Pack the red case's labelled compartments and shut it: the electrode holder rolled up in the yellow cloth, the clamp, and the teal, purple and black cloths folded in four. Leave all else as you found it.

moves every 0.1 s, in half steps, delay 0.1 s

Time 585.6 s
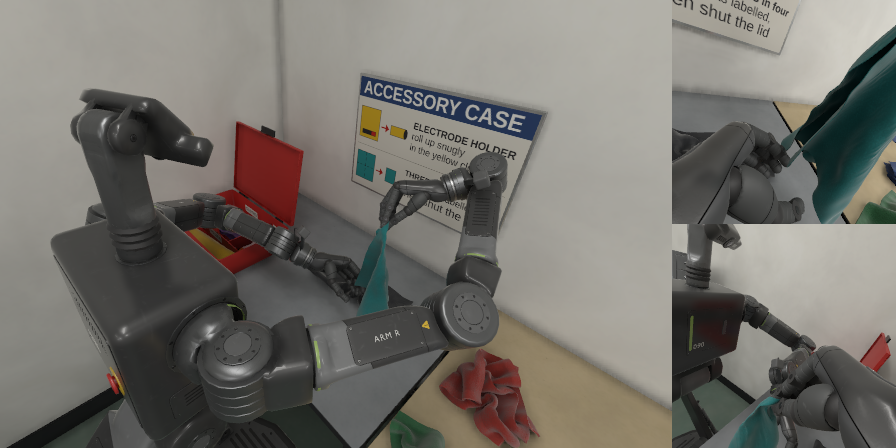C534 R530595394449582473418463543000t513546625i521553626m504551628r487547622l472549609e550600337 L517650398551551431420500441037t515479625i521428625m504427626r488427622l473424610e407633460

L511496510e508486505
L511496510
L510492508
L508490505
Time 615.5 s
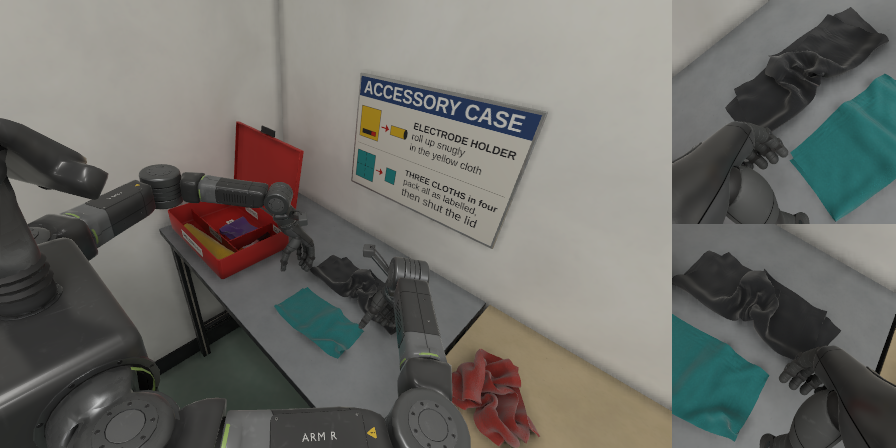C534 R528661386452587491554538575060t514509624i521584625m504584625r487585622l472587609e530612293 L476662434478591465423462449066t515493624i521413625m504413625r487412622l472411609e388603440

R503462463523504500500 L495472484513526490500t500501500
R503462463523502500500 L495472484513524490500
R502462464523502500500 L495472484513524490500l500501501
R503466466521502499500 L495474484511522491500l500500501
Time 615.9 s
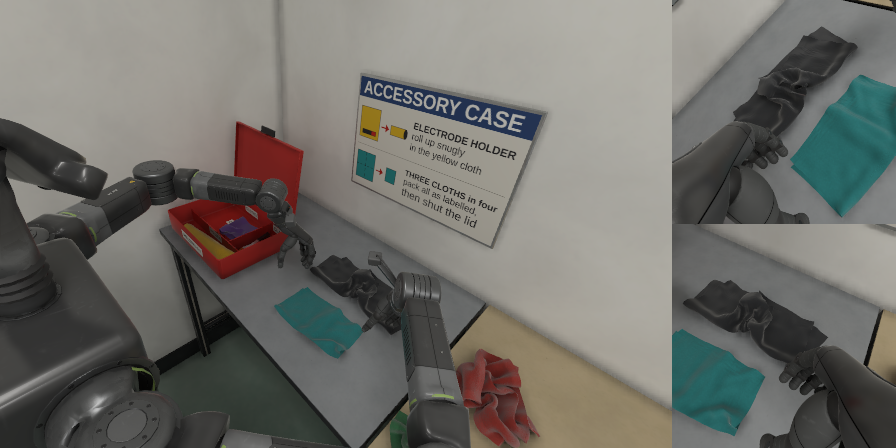C534 R529653379452587507556524579060t514509624i521584625m504584625r487585622l472587609e530611278 L475657431480595478412472461067t515494624i521412625m504412625r487412622l472410609e384601441

R502468468519502500500 L494476487510520494500m500499500
R502472476514502501500 L494482490509516495500e489488502
R500480481512502500500 L496486493506514494500e496488500
R498488489 L495492496
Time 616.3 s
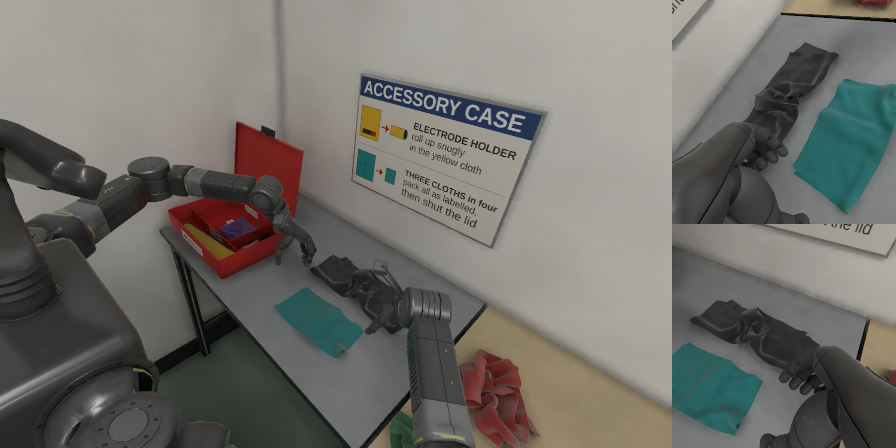C534 R530648374452586517557516581060t514509624i521584625m504584625r487585622l472587609e529610269 L475653429482597486407478470067t515494624i521412625m504412625r487412622l473411609e383599441

R498494497503500501500 L497496499l500498499
L497498499500500500500
hold
L497498499
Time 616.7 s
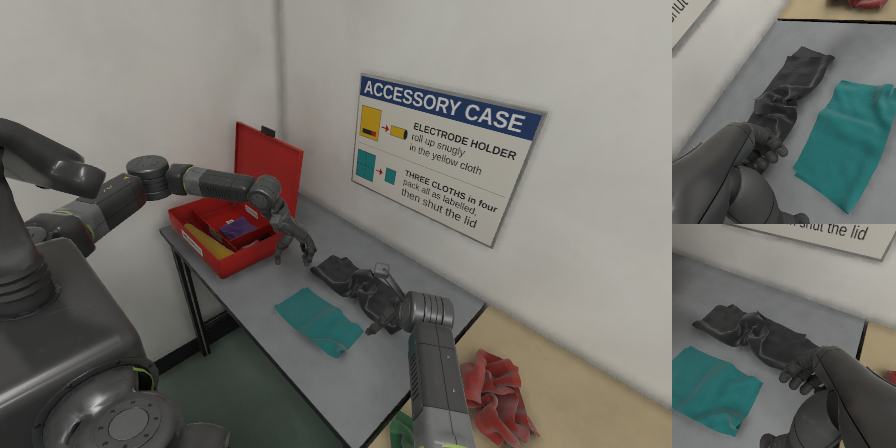C534 R530648374452586519557514581060t514509624i521584625m504584625r487585622l472587609e528610267 L475653429482598487406479472067t515494624i521412625m504412625r487412622l473413610e382599441

hold
R496498500
R495498499 L496500500
hold
R497496499
hold
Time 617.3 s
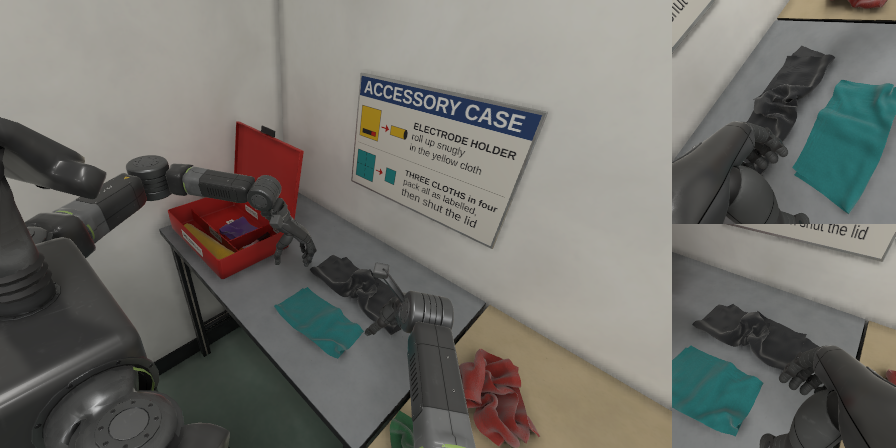C534 R530648374452586519557514581060t514509624i521584625m504584625r487585622l472587609e528610267 L474653429482598487406479472067t515494624i521412625m504412625r487412622l474413610e382599441

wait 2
L501502497499506498500
L505506492501512497500i500499500r500499500l499496499
L510512485501518495500
L512516481501522495500
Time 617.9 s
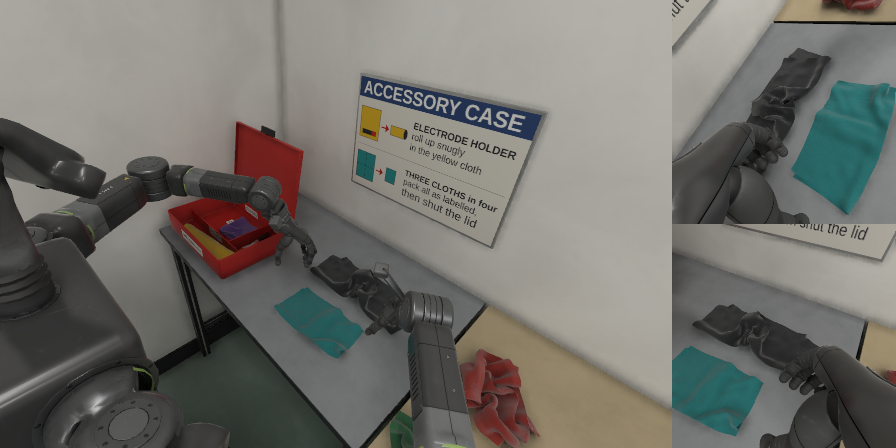C534 R530648374452586519557514581060t514509624i521584625m504584625r487585622l472587609e528610267 L475654428483598489405480477067t515494624i521412625m504412625r487411622l473412609e383600441

L515518479500526493500
L517520478500528493500t500501500m500499500
L516520476500530493500
L516522476500530493500
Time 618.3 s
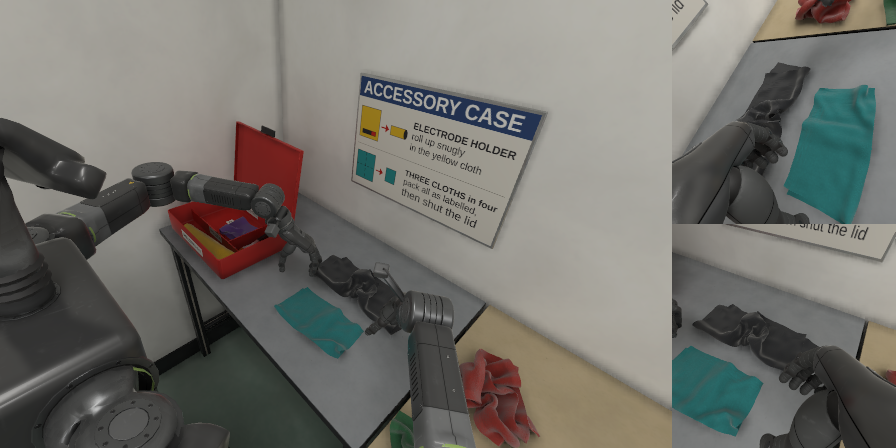C534 R530648374452586519557514581060t514509624i521584625m504584625r487585622l472587609e528610267 L479658424485599492401484493068t515494624i521411625m504412625r487411622l473409609e385603441

L517520478500528493500
L516520476500528493500i500499500r500499500l500499500
L516520476500530493500
L514522477500530493500
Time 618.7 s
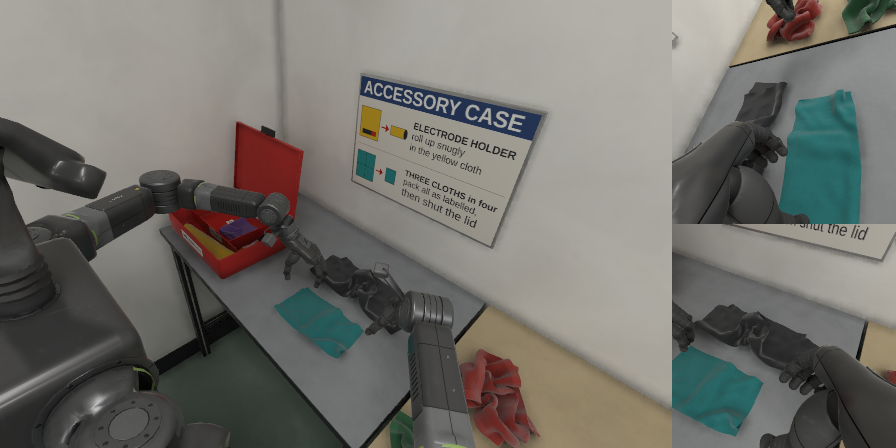C534 R530648374452586519557514581060t514509624i521584625m504584625r487585622l472587609e528610267 L483663419488599495402489514069t515495624i521411625m504411625r487411622l473409609e388608440

L517520478500530493500
L515520479500528493500t500501500m500499500e523518491
L516520476500528493500e522518489
L514522477500528493500e522522489
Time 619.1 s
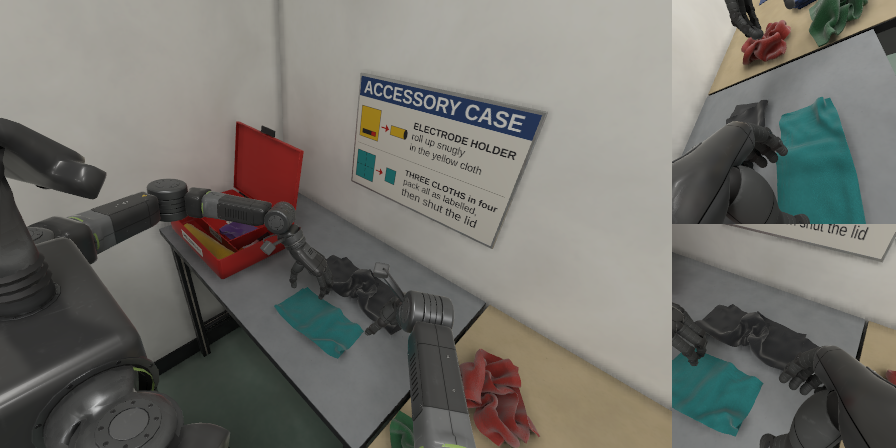C534 R530648374452586519557514581060t514509624i521584625m504584625r487585622l472587609e528610267 L487668414492600498407494537070t515495624i521411625m504410625r487410622l473410609e393614437

L517520478500530493500e524524486
L515522479500530493500t500501500i500499500r500499500l500498499e524526486
L517522478500530493500e525526483
L514530480500528493500e525528483
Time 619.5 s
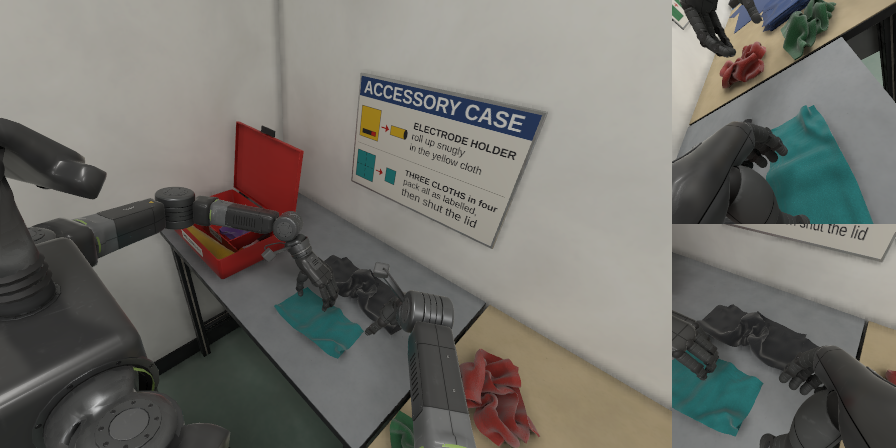C534 R530648374452586519557514581060t514509624i521584625m504584625r487585622l472587609e528610267 L492673410497600499417498556071t514496624i521410625m504410625r487410622l473410609e398619434

L511534484501520495500
L508540486501510497500
L505538492
L501532495
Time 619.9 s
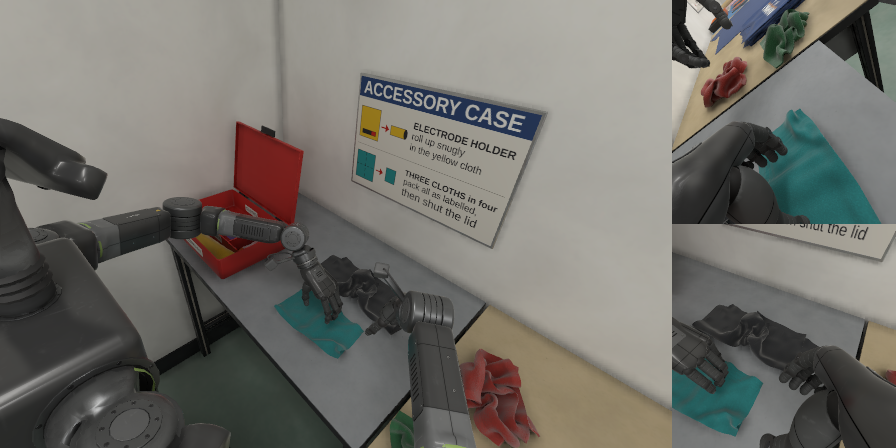C534 R530648374452586519557514581060t514509624i521584625m504584625r487585622l472587609e528610267 L494681406500600499425500566071t514496624i521410625m504410625r487409622l473411609e402624431

L499518498
hold
hold
hold
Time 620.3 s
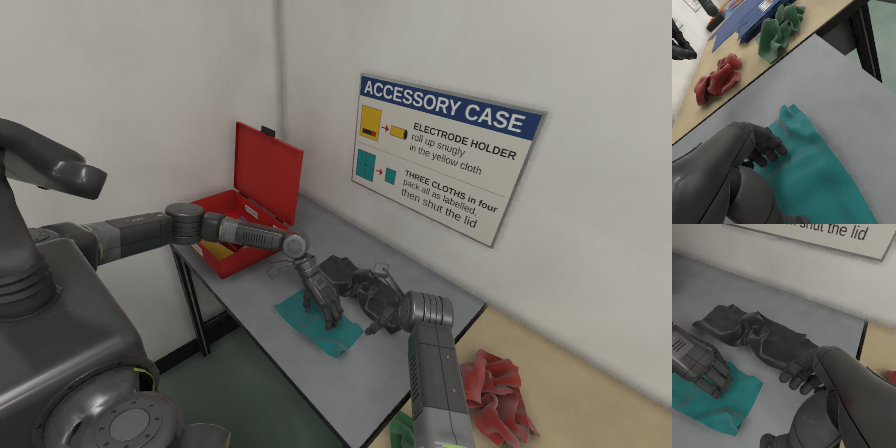C534 R530648374452586519557514581060t514509624i521584625m504584625r487585622l472587609e528610267 L495684406500600500425500566071t514496624i521410625m504410625r487409622l473411609e402626431

hold
hold
L498496501
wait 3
L497500499
L497502499
L497504499
L497504499
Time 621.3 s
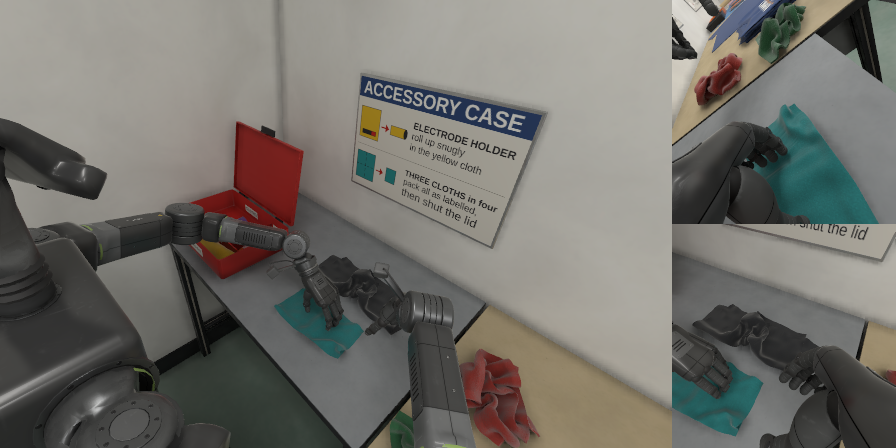C534 R530648374452586519557514581060t514509624i521584625m504584625r487585622l472587609e528610267 L495685406500600500425500566071t514496624i521410625m504410625r487409622l473411609e402626430

L498504501
L498504501
L497504499
L497506499
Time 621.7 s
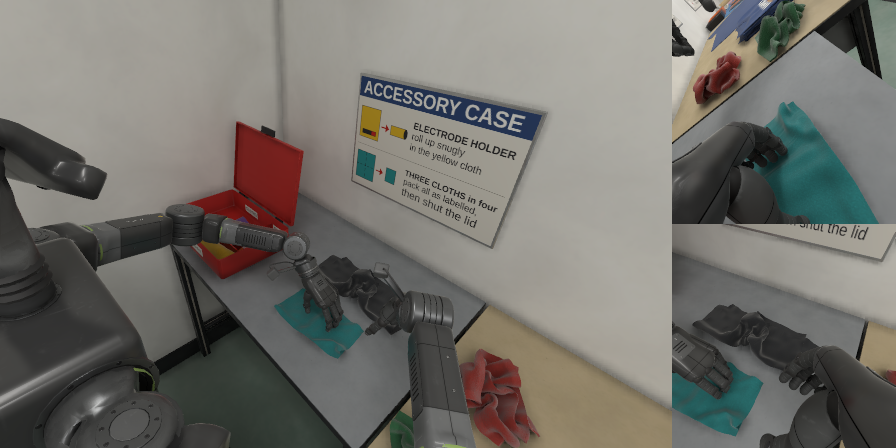C534 R530648374452586519557514581060t514509624i521584625m504584625r487585622l472587609e528610267 L495686406500600500425500566071t514496624i521410625m504410625r487409622l473411609e402627430

L497506499
L499504498
L497506499
hold
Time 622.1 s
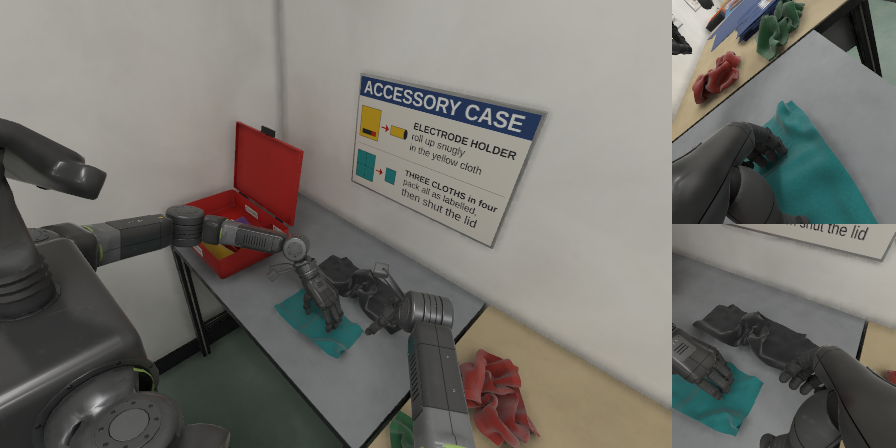C534 R530647373452586519557514581060t514509624i521584625m504584625r487585622l472587609e528610267 L495687406500600499425500566071t514496624i521410625m504411625r487409622l473411609e402627430

L496506500500500500500t501500500m500498501
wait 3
Lm500497500
hold
Lm500497501
Lm500497501
hold
Lt500499500i500501500m500499500r500503500l499499500
Lt500494500i500503500m500501500r500507500l499503500
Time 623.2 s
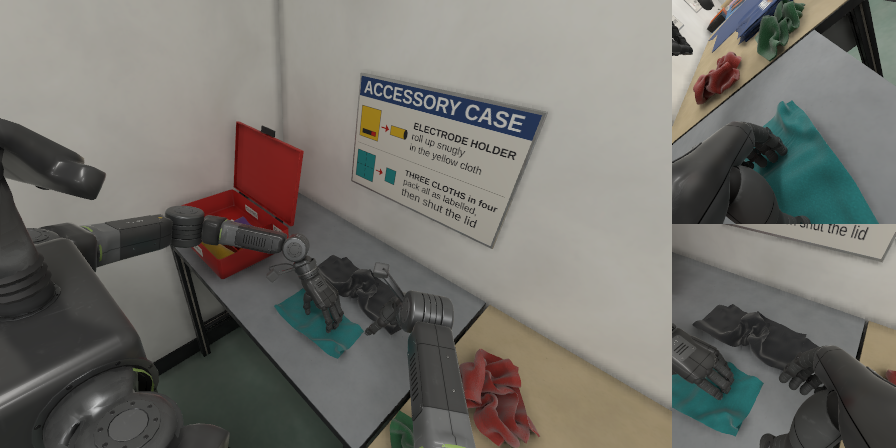C534 R530648374452586519557514581060t514509624i521584625m504584625r487585622l472587609e528610267 L495687406501600500425501566072t515497624i521410625m504410625r487409622l473411609e402628430

Lt500489500i500506500m500503500
Lt501481500i500509500m500505500l500503500
L497504499t501477499i499511500m500508500r500503500l500502500
Lt501480498i499510500m500508500r500504500l500504500
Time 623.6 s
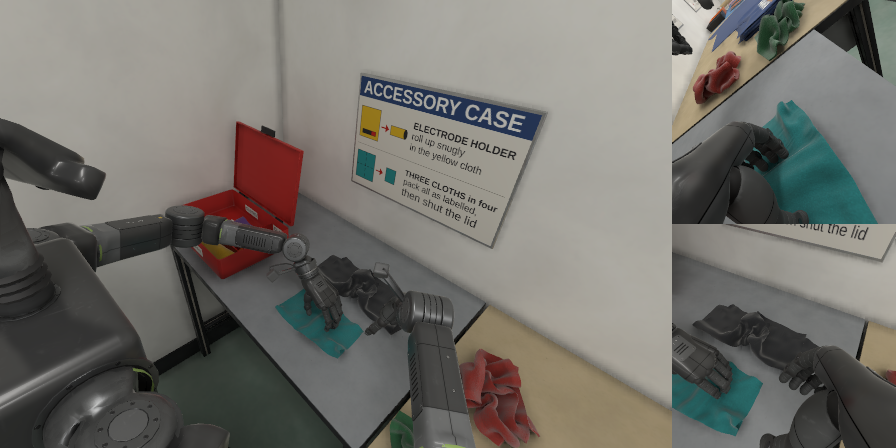C534 R530647374452586519557514581060t514509624i521584625m504584625r487585622l472587609e528610267 L495687407500600500425500566053t515485624i521419625m504415625r487416622l473415609e402627430

L496506498t501488499m500507500r500507500l500507500
R497498499 Li500506500m500507500r500509500l500509500
Lt500501500m500506500r500508500
Lt500504501i501502500m500502500r500503500l500502500
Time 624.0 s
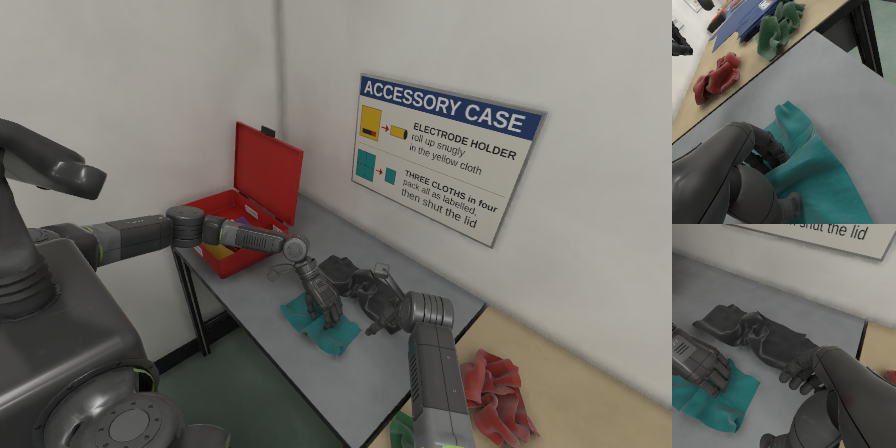C534 R530648373452586519557514581060t514509624i521584625m504584625r487585622l472587609e528610267 L495687406501600499425501566036t516474623i520424625m504422625r487425622l473423609e402628430

Lt499510501i501497500m500497500r500495500l500495500
Lt499513501i501495500m500495500r500491500l500493500
Lt499514501i500494500m500495500l500493500
Lt500513501i500495500
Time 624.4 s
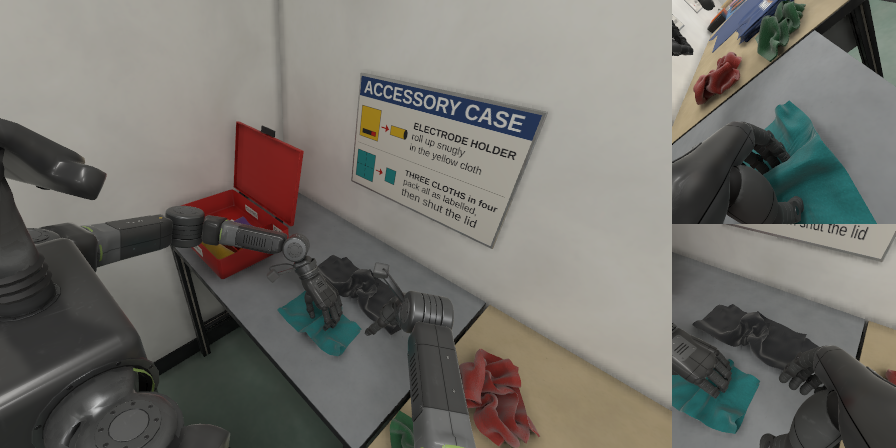C534 R530648373452586519557514581060t514509624i521584625m504584625r487585622l472587609e528610267 L495687406501600499425501566044t515480624i521422625m504420625r487420622l473419610e402628430

Lt500512500i500496500
Lt500511500
Lt500507500i500501500m500502500r500501500l500501500
Lt500501500i500501500m500500501r500502500
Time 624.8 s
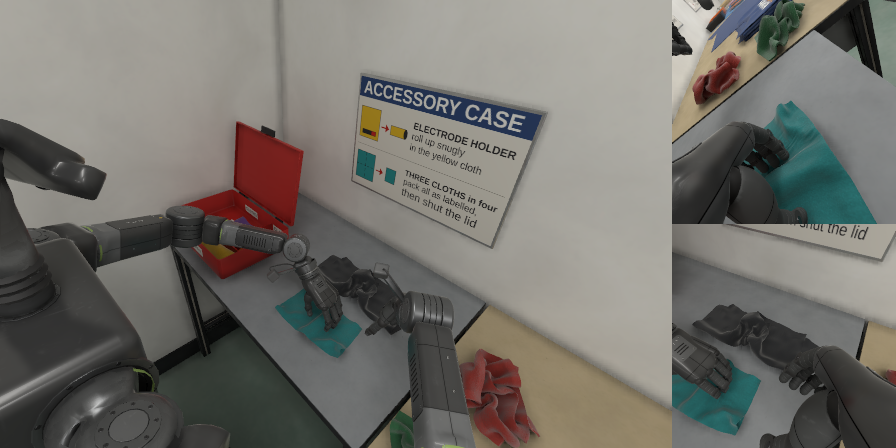C534 R530648373452586519557514581060t514509624i521584625m504584625r487585622l472587609e528610267 L495687406501600500425501566058t515491624i521418625m504418625r487418622l472416609e402627430

Lt501489500i500504500m500501500r500505500l500505500
Lt501481499i500507500m500503500
L496506500t502476497i500510499m500505499
Lt501478496i500510499m500506499r500503500l500502500
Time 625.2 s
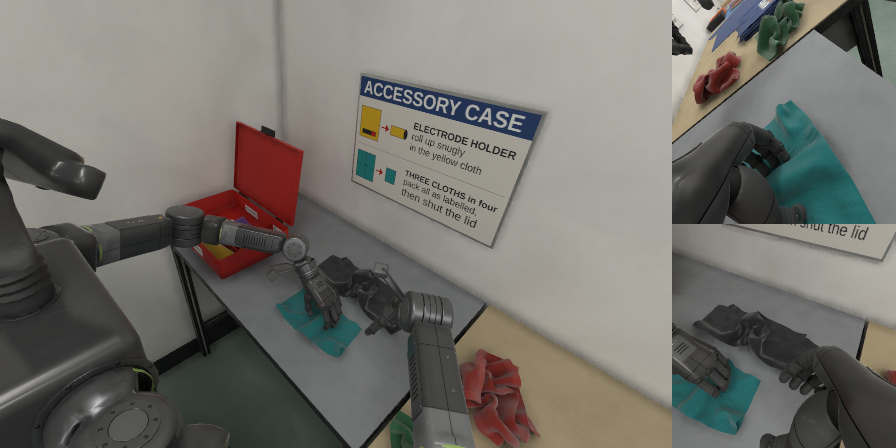C534 R529648374452586519557514581060t514509624i521584625m504584625r487585622l472587609e528610267 L495687406500600500425501566040t515477624i521423625m504421625r487423622l472421609e402627430

Lt501488498i500509499m500506500r500505500l500505500
Lt500499500i500506499r500506500l500506500
Lt499518503i500496501m500498501r500498500l500498500
L497498499500500500500i500493501
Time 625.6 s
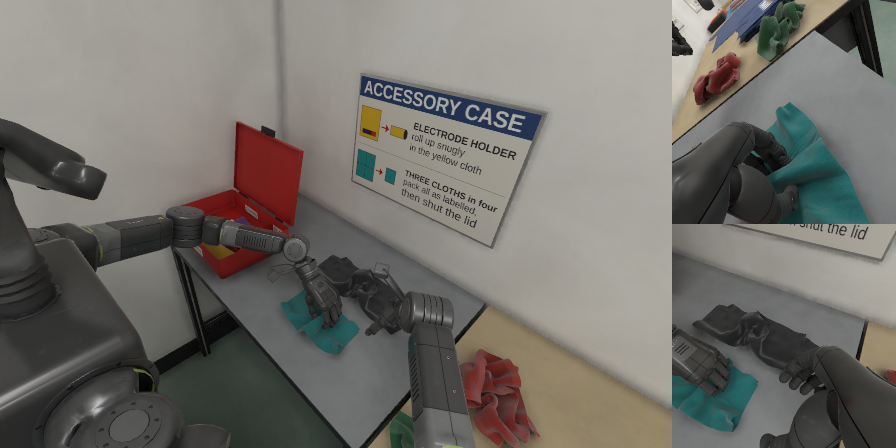C534 R530648373452586519557514581060t514509624i521584625m504584625r487585622l472587609e528610267 L495687406501600499425501566027t516470622i521429624m504426624r487427622l472425610e402628430

Li500492501
Lt499508501i500494501
Lt500506501i500499500
Li500501500
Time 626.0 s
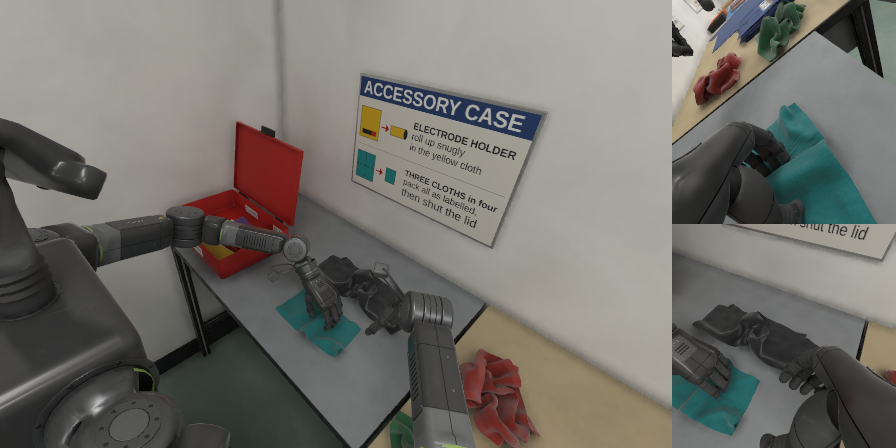C534 R530648373452586519557514581060t514509624i521584625m504584625r487585622l472587609e528610267 L496687406501600499425501566046t515483624i521422626m504423625r487423622l472421610e402628430

Li500502499
Lt500503500
Li500501500
L497502502
Lt500502500
L496504500
Lt499501500
hold
L497506502
hold
Lt500500501i500502500m500501500r500501500
L496504500t500495500i500503500r500505500l500505500
Lt501487498i500507499m500503499l500506500
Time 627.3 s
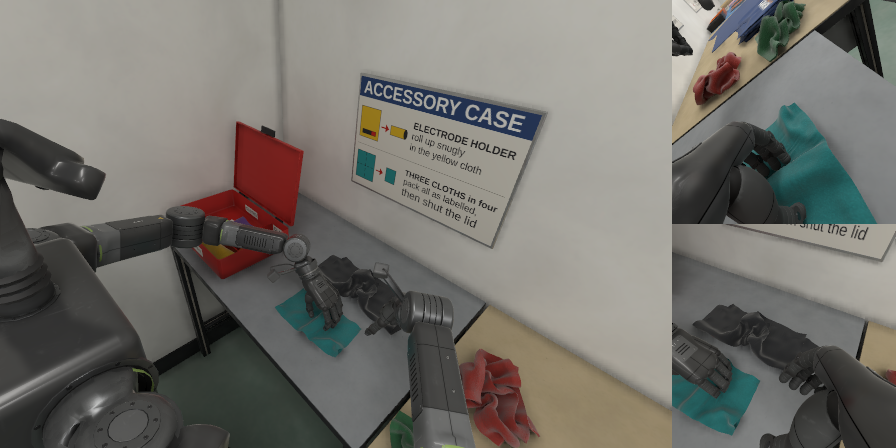C534 R530648373452586519557514581060t514509624i521584625m504584625r487585622l472587609e528610267 L496687406501600499425501566045t515484625i521424625m504423625r487424622l472421610e403628430

Lt501479496i500510498m500506499r500505500
Li500509498m500506499r500503500l500503500
Lm500505500r500504500l500504500
L496502500t500499500i500503500m500504500r500505500l500505500
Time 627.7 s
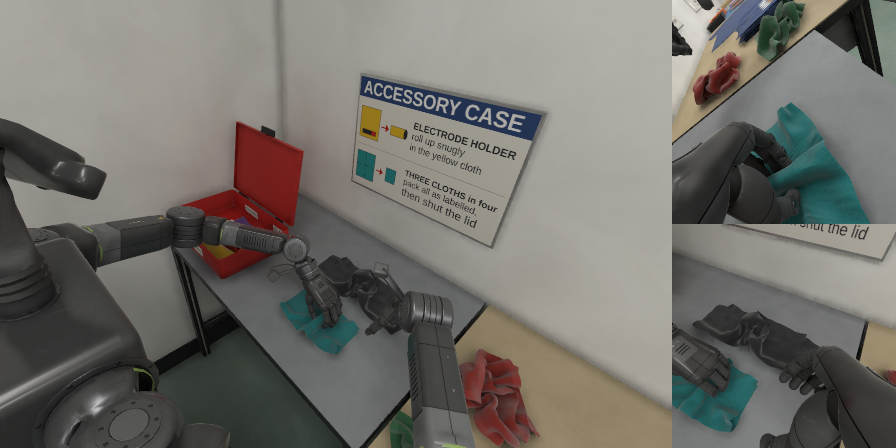C534 R530648374452586519557514581060t514509624i521584625m504584625r487585622l472587609e528610267 L496687406501600499425501566019t516465621i521434624m504429624r487430622l472428610e403628430

L494504501t499504502i500500501r500505500l500505500
Lt499506502m500502501r500504500l500504500
Lt499506502i500499501r500503500
Ll500502500
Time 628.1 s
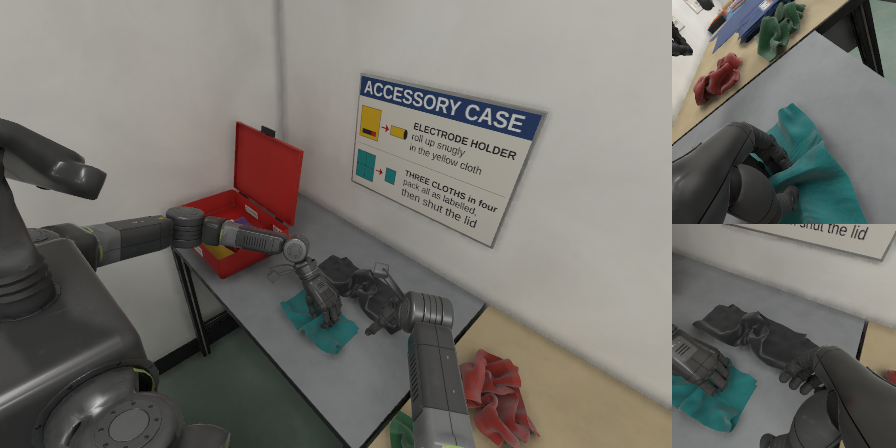C534 R530648373452586519557514581060t514509624i521584625m504584625r487585622l472587609e528610267 L496687406501600499425502566019t516467622i521435624m504431624r487435622l472433610e402628430

L497506502t500504501i500498501r501500500l501500500
Lt500506502i500496501m500499501r500496500l500496500
Lt500509502i500494501m500497501r500493500l500493500
Li500494501r500493500l500493500
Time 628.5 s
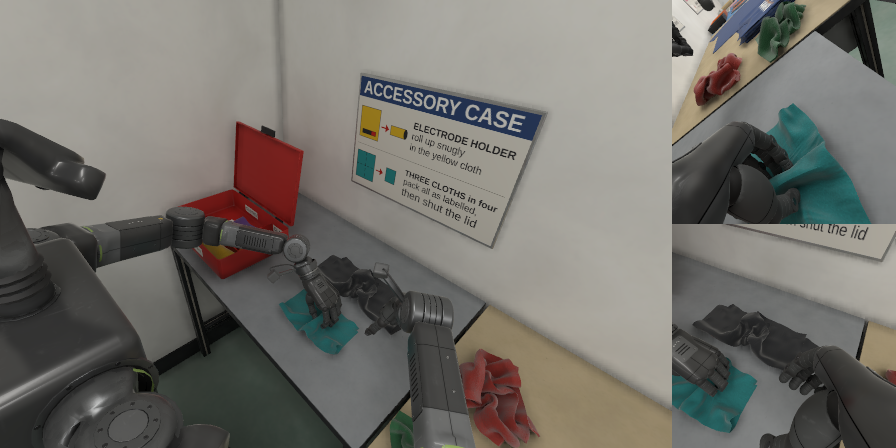C534 R530648373452586519557514581060t514509624i521584625m504584625r487585622l472587609e528610267 L496687406501600499425502566021t516469623i521434625m504432625r488434622l472432610e403628429

L494506501t499510501i500494500m500496500
Lt499511501i500495500
Lt499511501m499497500
L495504503t500506501i500499501m499500501r500502500l500501500
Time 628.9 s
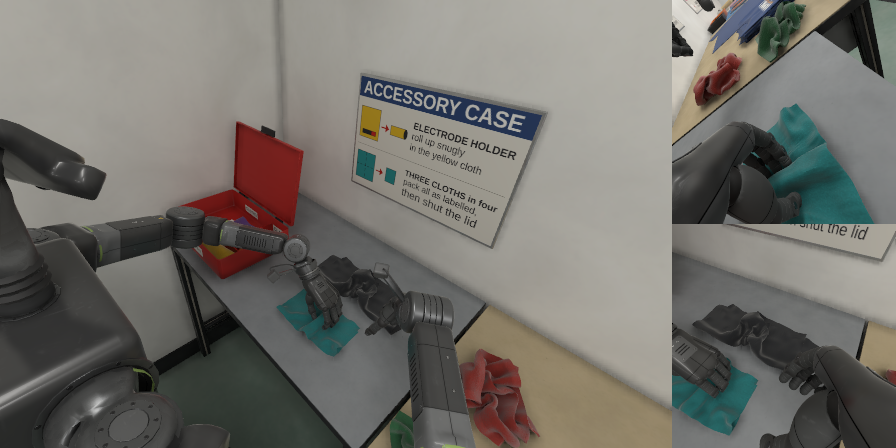C534 R530648373452586519557514581060t514509624i521584625m504584625r487585622l472587609e528610267 L496687406501600499425501566032t515475624i521428625m504428625r488428622l473426610e403628429

Lt500500501r500504500l500504500
Lt501491499i500504500m500502500
Lt501483496i500508498m501505498r500503500l500504500
L496506500t502481494i500510497m501506498r500503500
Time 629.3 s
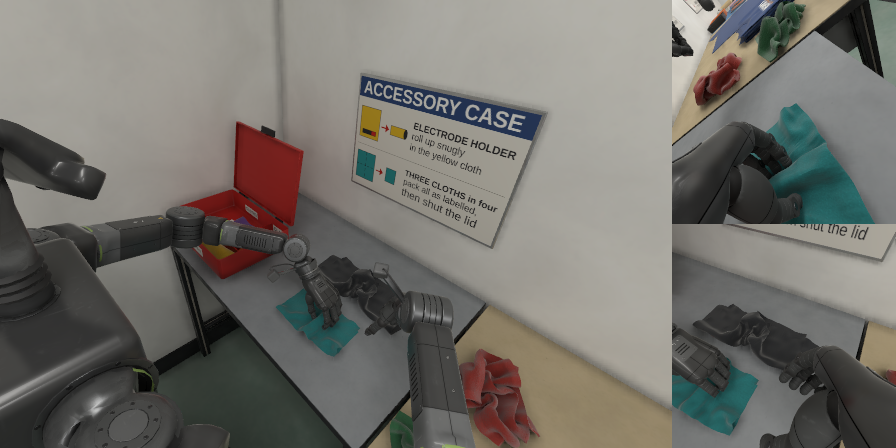C534 R530648373452586519557514581060t514509624i521584625m504584625r487585622l472587609e528610267 L496687406501600499425501566028t515472624i521430625m504429625r488432622l472430610e403628430

Lt501487496i500508498m500505499l500503500
Lt500496499r500503500
L494504501t499502502i500501501l500502500
Lt499505503i500499501m500501501r500502500l500502500
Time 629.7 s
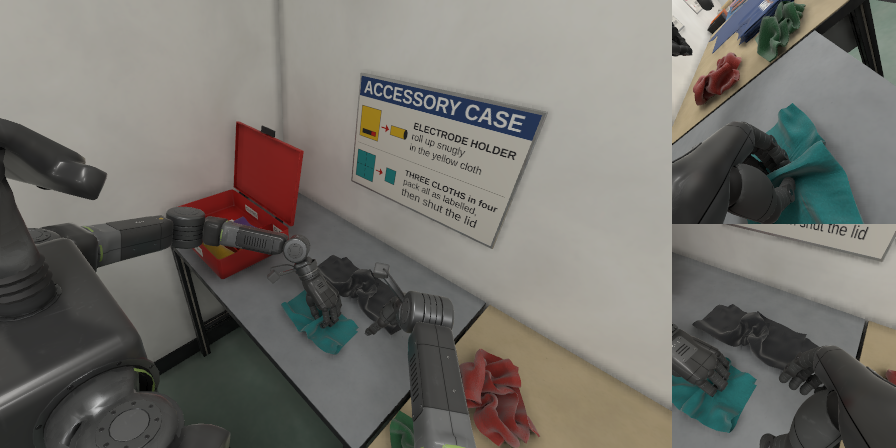C534 R530648373452586519557514581060t514509624i521584625m504584625r487585622l472587609e528610267 L496687406501600499425502566007t516457620i521437623m504434624r488435622l472433610e403628429

Lt499506503r500502500l500502500
Lr500502500l500502500
Lt500504501i500498501r500501500
Lt500508502i500497501m500500501r500498500l500499500
Lt500504502m500499501r500501500l500501500
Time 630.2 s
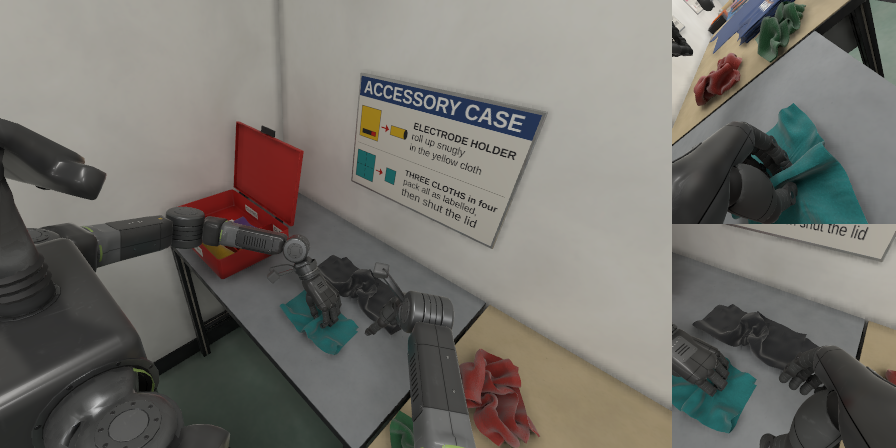C534 R530648373452586519557514581060t514509624i521584625m504584625r487585622l472587609e528610267 L496687406502600499425502566011t515462622i521437624m504434624r488438622l472436610e402628430

Lt500499500i500499500m500500501
Lt500494499i500502500m500501500
Li500503499m500502499
Lt501489496i500506499m500504499
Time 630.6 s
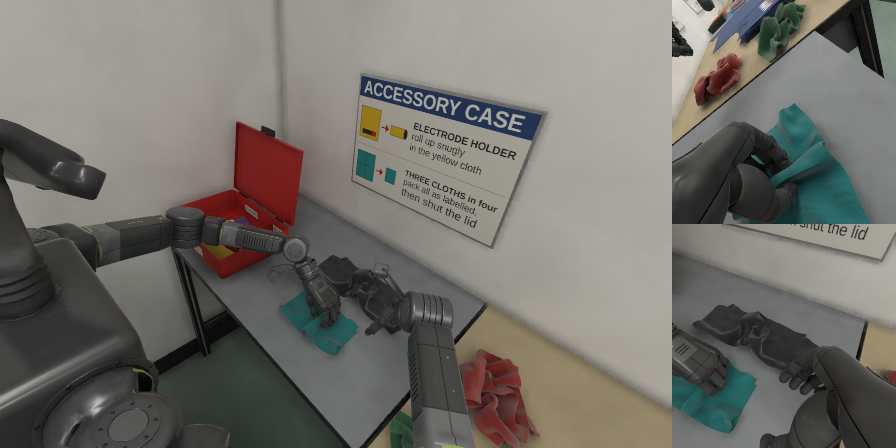C534 R530648373452586519557514581060t514509624i521584625m504584625r487585622l472587609e528610267 L496687406501600499425502566009t515460622i521437624m504434625r488438622l472436610e402628430

Lt501488495i500508498m500505499r500501500l500501500
hold
Lt501493497l500501500
Li500506499m500502500r500501500l500501500
hold
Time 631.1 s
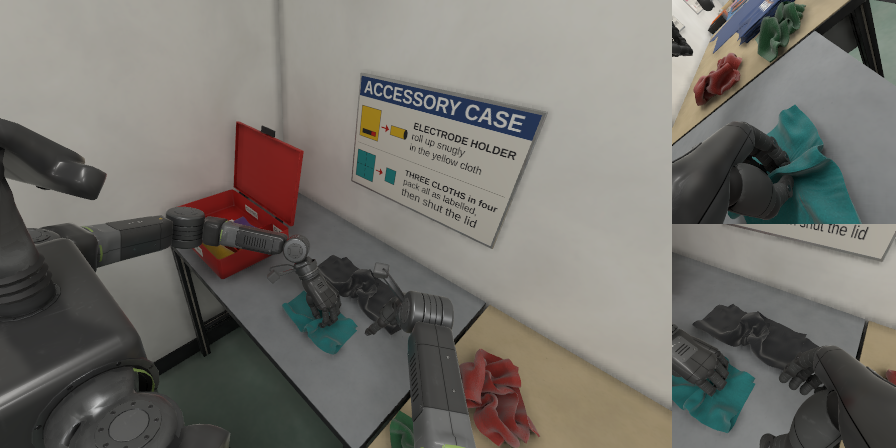C534 R530648373452586519557514581060t514509624i521584625m504584625r487585622l472587609e528610267 L496687406501600499425502566000t515453620i521440624m504439624r488440622l472438610e402628429

Lt501494498r500501500l500501500
Lt501493498i499507498m500502499r500502500l500501500
Ll500502500
Lt502492497i499508498m500503499
hold
Lr500501500
hold
Li500509497l500501500
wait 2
L496496500
L496490500
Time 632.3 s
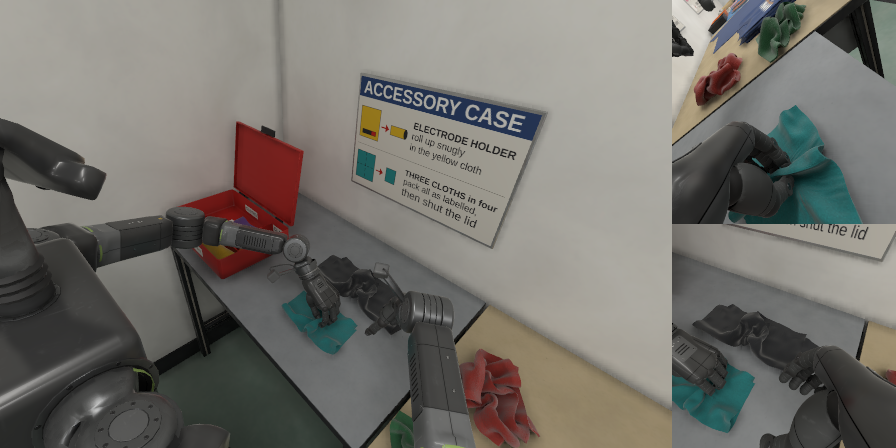C534 R530648373452586519557514581060t514509624i521584625m504584625r487585622l472587609e528610267 L496687406501600499425502566000t516453621i521440625m504441624r488443622l472441610e402628430

L497478502t501491496
L498468501
L497462499
L497464499
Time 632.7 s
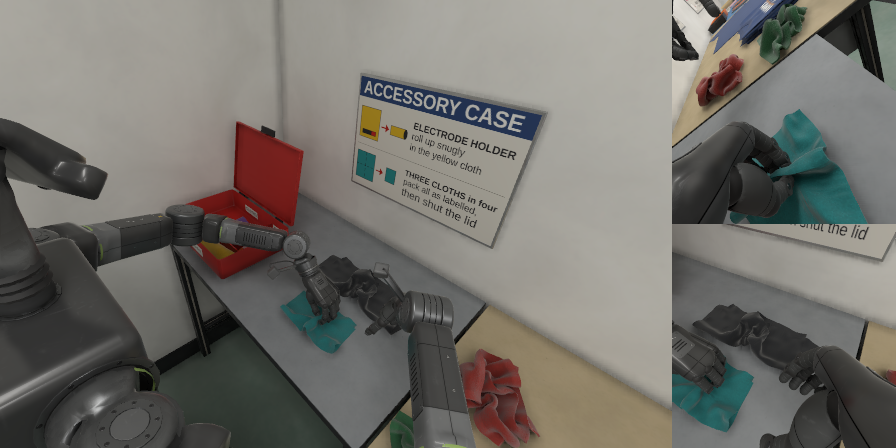C534 R530648374452586519557514581060t514509624i521584625m504584625r487585622l472587609e528610267 L496684406501600499425501566000t516453621i521440625m504441624r488443622l472441610e402626430

L497470499
L499480498
L498488501
L497494499
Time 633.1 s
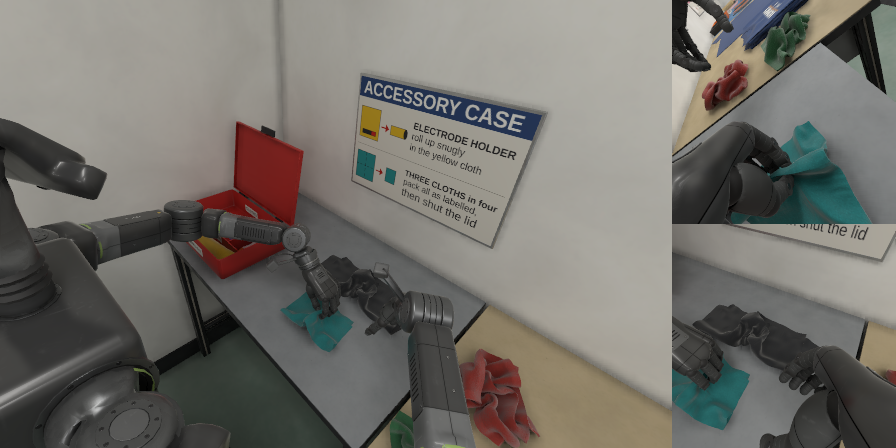C534 R530648373452586519557514581060t514509624i521584625m504584625r487585622l472587609e528610267 L496678406501600499425501566000t516453621i521440625m504441624r488443622l472441610e402624431

L497496499
hold
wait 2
L497488499
L497478499
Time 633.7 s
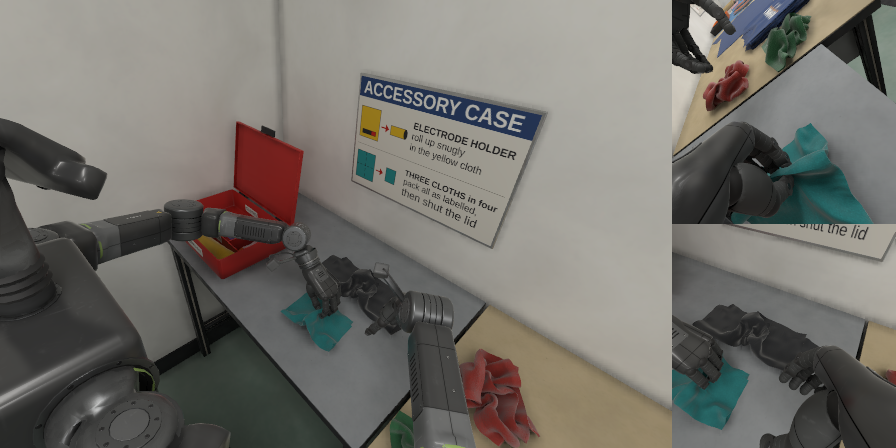C534 R530648373452586519557514581060t514509624i521584625m504584625r487585622l472587609e528610267 L496677406501600499425501566000t516453621i521440625m504441624r488443622l472441610e402623431

L498464501
L497458499
L499450498e503470505
L497446499e506466506
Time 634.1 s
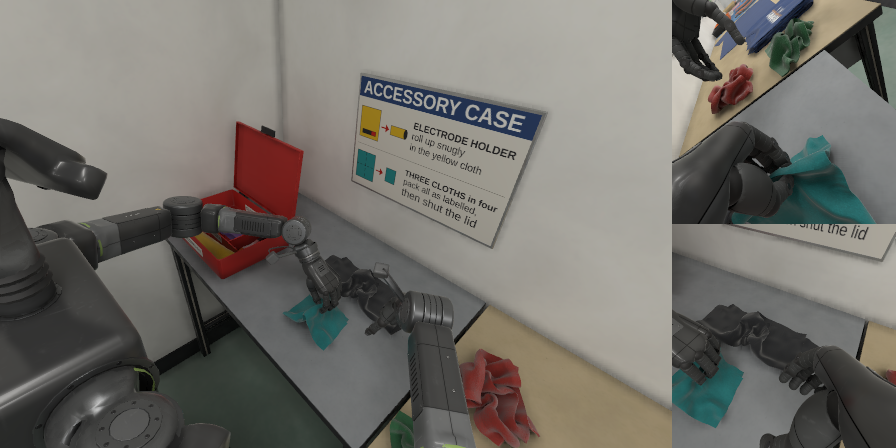C534 R530648374452586519557514581060t514509624i521584625m504584625r487585622l472587609e528610267 L496671406501600499425501566000t516453621i521440625m504441624r488443622l472441610e402621432

L497446499
L496446500
L489448504
L477454509501500502500
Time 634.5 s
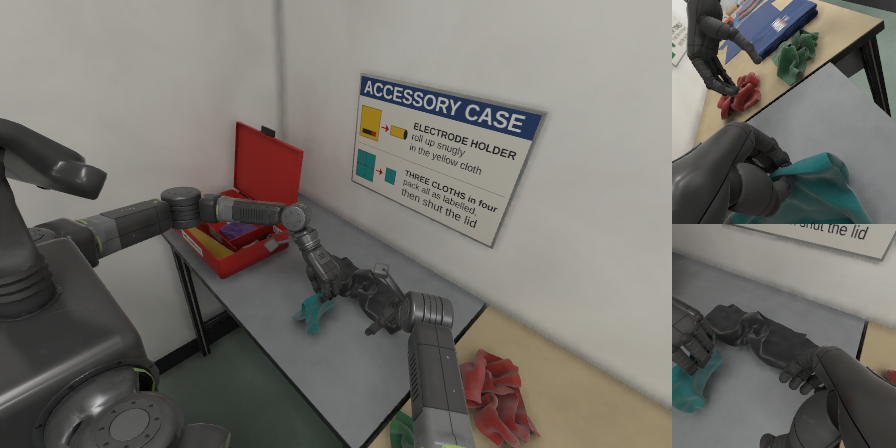C534 R530648373452586519557514581060t514509624i521584625m504584625r487585622l472587609e528610267 L496659406501600499425501566000t516453621i521440625m504441624r488443622l472441610e402613434

L471456513
L467460515501500502500
L465460516501500502500
L464460514501500502500
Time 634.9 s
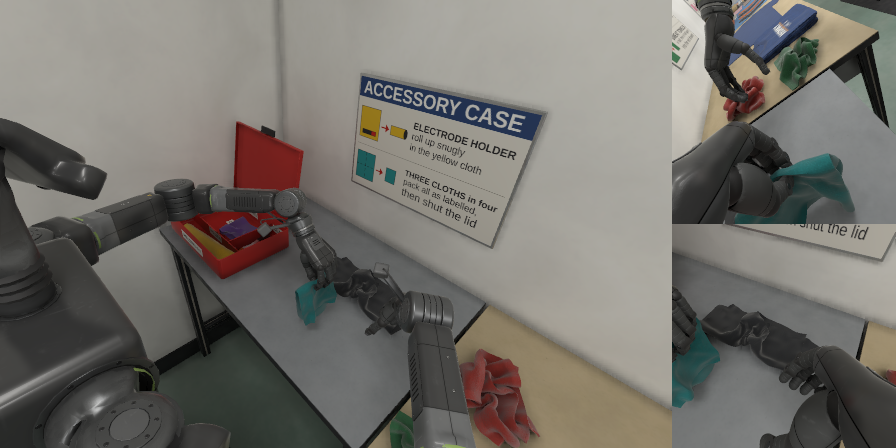C534 R530648374452586519557514581060t514509624i521584625m504584625r487585622l472587609e528610267 L490651409500600500425500566000t516453621i521440625m504441624r488443622l472441610e396609437

L463460516501502502500e472474512
L465460516502502503500
L467462515
L469466514501500502500
